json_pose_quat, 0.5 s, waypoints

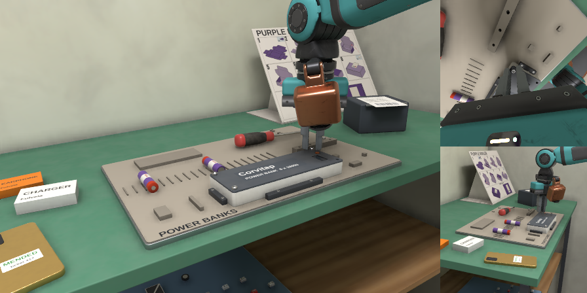R 466 -26 901, 1 0 -100, -75 -67 -1, 13. Camera 25 431 1106, 82 -47 -32, -51 -86 -5
{"arm": {"position": [0.466, -0.026, 0.901], "rotation": [0.003, -0.913, 0.409, -0.003], "gripper": 0.013}}

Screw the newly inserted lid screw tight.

{"arm": {"position": [0.466, -0.026, 0.899], "rotation": [0.000, -0.993, 0.114, 0.001], "gripper": 0.000}}
